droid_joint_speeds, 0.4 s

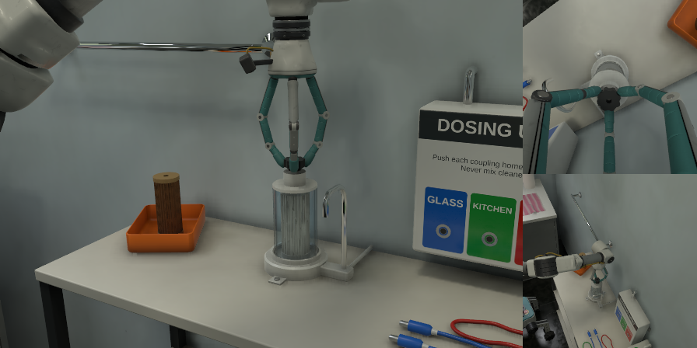R joints -22 135 7 89 -48 69 163, 538 -407 193, -1 0 -100, 93 38 -1, 29, tips 0 -21 199, 16 10 199, -19 10 199. Torso joints 280. Base. Camera -349 -748 456, 87 39 -28, 40 -91 -3

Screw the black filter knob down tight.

[0.01, -0.01, -0.01, 0.01, -0.01, -0.02, 0.01, 0.92, 0.000, 0.000, 0.000, 0.000, 0.000, 0.000, 0.000, 0.000, 0.000, 0.000, 0.000, 0.000, 0.000]
